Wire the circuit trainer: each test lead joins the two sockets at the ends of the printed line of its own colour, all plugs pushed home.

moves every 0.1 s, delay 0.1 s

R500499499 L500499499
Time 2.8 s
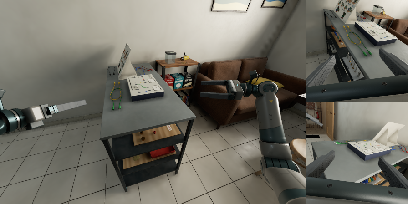C536 R567575385408516536536498593128e625619296 L408578350528538588593466485128e343601239

R500498499 L500498499
R500495499e499496501 L500495499e500497501
R500491499e499491501 L500491499e501492501
R500486499e499486500 L500486499e501487500
R500482499e499482500 L500482498e501483500
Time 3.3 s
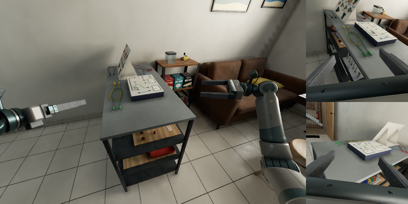C536 R567575385408516536536498593128e625618296 L408578350528538588593466485128e343600239

R500477499e499478501 L500477498e500479501
R500473499e500475502 L500473499e500475502
R500468499e501472503 L500469499e499471504
R500469499e501472503 L500469499e499471503
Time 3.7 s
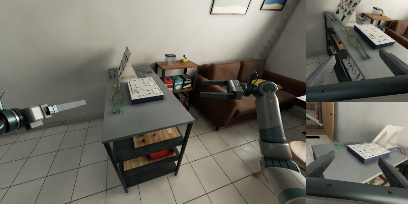C536 R567575385408516536536498593128e625619296 L408577350528538588593466485128e343601239

R500472499e500474502 L500472499e500473502
R500474499e499475501 L500474499e500475501
R501474499e499475501 L500475499e501476501
R501474499e499475501 L500474499e501476501
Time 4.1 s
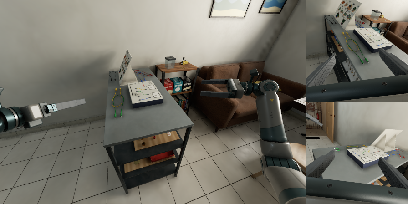C536 R567573385408517536536498593128e625617297 L408576350528539588593466485128e343599240

R500473499e499474501 L500473499e501475502
R500473499e499474501 L500472499e500474502
R500473499e499474501 L500473499e500475501
R500474499e499475500 L500474499e501476501
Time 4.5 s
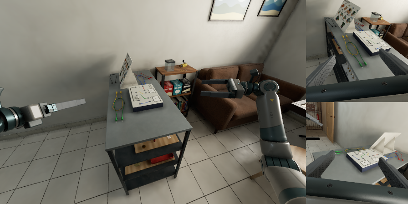C536 R567573385408517536536498593128e625618297 L408576350528538588593466485128e343600240

R500473498e499474500 L500474499e501475501
R500472498e500473501 L500472499e500474501
R500473499e500474501 L500473499e500474501
R500474499e499475501 L500474498e500476501
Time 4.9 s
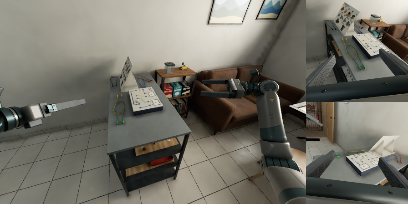C536 R567573385408516536536498593128e625618297 L408576350528538588593466485128e343600240

R500475499e499476501 L501475498e501477501
R500474499e499475501 L501474499e501476502
R500474499e499475501 L500474499e501476501
R500474499e499474501 L500473499e500475501
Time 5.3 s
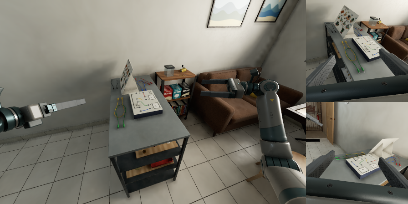C536 R567573385408517536536498593128e625617297 L408576350528538588593466485128e343599240

R500473499e499474501 L500473499e500475501
R500473498e499474501 L500473499e500474501
R501473498e499474501 L500473499e500475501
R501474499e499474501 L500474498e501475501
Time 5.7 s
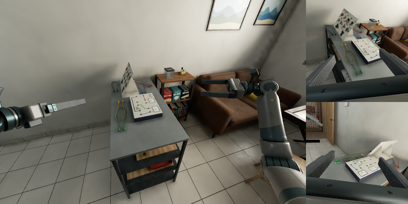C536 R567573385408517536536498593128e625617297 L408576350528538588593466485128e343599240

R500473499e499474501 L500473498e501475501
R500473499e499474501 L500473498e501475501
R500472499e500474501 L500473499e500474501
R500474499e499475501 L500475499e501476501
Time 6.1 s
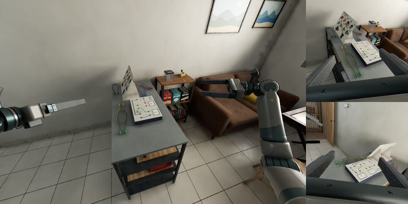C536 R567573385408517536536498593128e625617297 L408576350528538588593466485128e343599240

R500474499e499474501 L500474499e501475502
R500475498e499475500 L500474499e501476501
R500477498e499476499 L500476499e501477500
R500480498e498478499 L500480498e502481498
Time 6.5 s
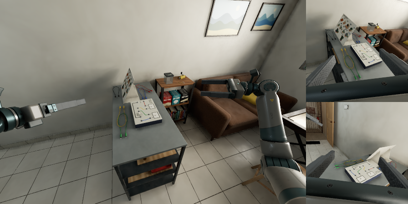C536 R567574385408517536536498593128e625617296 L408576350528538588593466485128e343599239

R500485499e498483500 L500485498e502486499
R500490499e498490501 L500491498e501492500
Re499495501
hold
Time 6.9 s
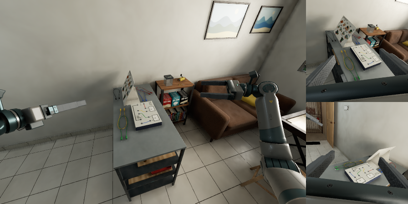C536 R567575385408517536536498593128e625619296 L408578350528538588593466485128e343601239

hold
hold
hold
B500502498
L500498499 B501508492
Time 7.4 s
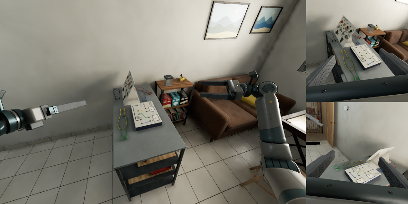C536 R567575385408516536536498593128e624619296 L408578350528538588593466485128e343601238

B501516484
B502524477
B503532471
B504539464
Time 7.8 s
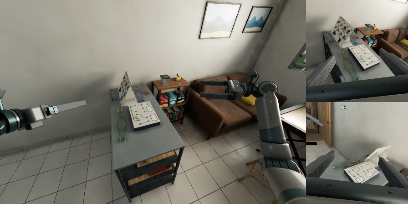C536 R566575385408516536536498593128e624619297 L408578350528538588593467485128e343601237

B505544458
B506550452
B506555447
B507559443
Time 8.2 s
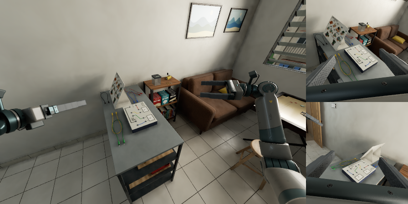C536 R567575385408516536536498593128e625619299 L408578350528538588593467485128e345601236

B508563440
B509567436
B509569434
B509570433
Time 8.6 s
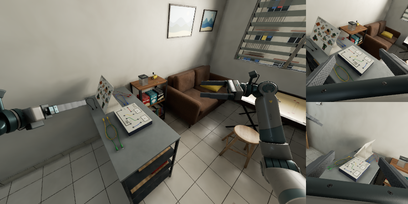C536 R567575385408516536536498593128e625619296 L408578350528538588593467485128e343601239

B509570432
B510570432
B510569433
B509567435
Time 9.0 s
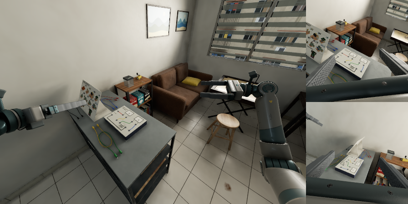C536 R567575385408516536536498593128e626619300 L408578350528538588593466485128e346601235

B508564438
B507561442
B507557446
B506552450
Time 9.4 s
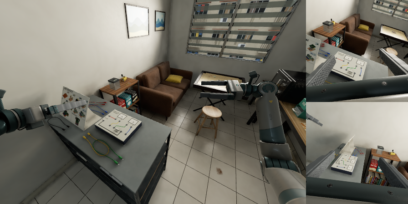C536 R567575385408517536536498593128e627619299 L408578350528538588593466485128e346601236

L502499499 B505546455
B504540461
B503533468
B502526475
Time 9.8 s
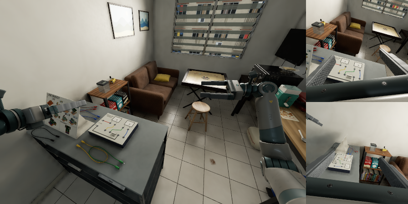C536 R567575385408517536536498593128e626619297 L408578350528538588593466485128e345601237

B502519482
B501512489
hold
hold
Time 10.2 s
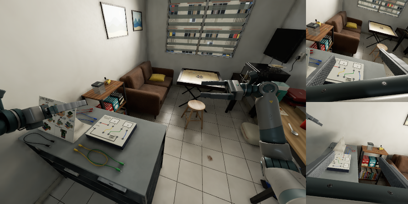C536 R567575384408517536536498593128e626619296 L408578350528538588593466485128e344601239

hold
hold
hold
hold
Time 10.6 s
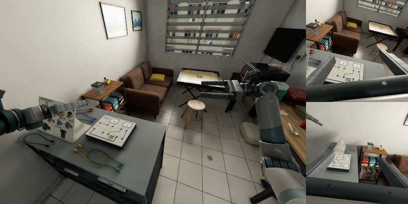C536 R567575385408516536536498593128e624619296 L408578350528538588593467485128e343601239

hold
hold
hold
L496509502497497500494
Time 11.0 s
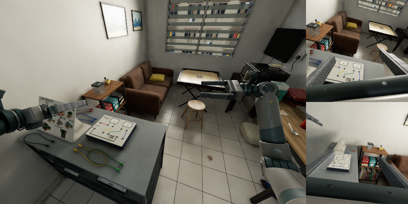C536 R567575385408516536536498593128e625619296 L408578350528538588593466485128e343601239

L491520505494494500464
L485536507490489500500e505510508
L482546506488486500466e509515510
L480553506486484500500e511519512
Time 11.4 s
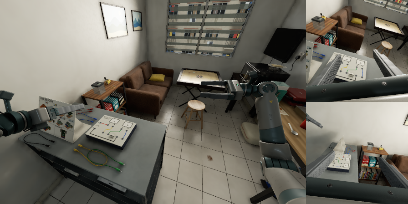C536 R567575385408517536536498593128e625619296 L404589352519547586594465498063e345604241

L479555506486483500469e513520514
L478556507486482500500e515521516
L478556508487482501495e517523517
L478556508488482501500e518522517
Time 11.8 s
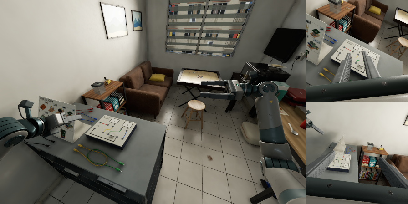C536 R567575384408517536536498593128e625619296 L396609355502561579591467524029e349611245

L479556508488481502500e519524518
L479556508488481502500e522525520
L479556508489481502500e524525520
L478556508489481502500e524524519
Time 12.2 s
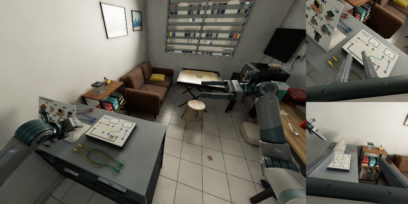C536 R567575384408517536536498593128e625619296 L390627358486571569585473545029e354617249

L478555508490481503500e525523519
L478555508490480503500
L478555508491480504500
L479556508491480504500
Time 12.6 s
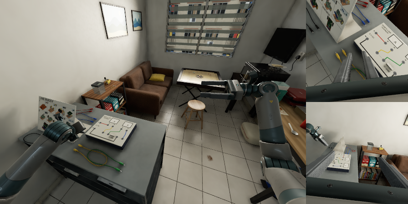C536 R567575384408517536536498593128e625619296 L382646361469578555572482567029e362625255

L479556508492480504500
L479556508492480505500
L479554507493481505500e533516524
L483546506494483505500
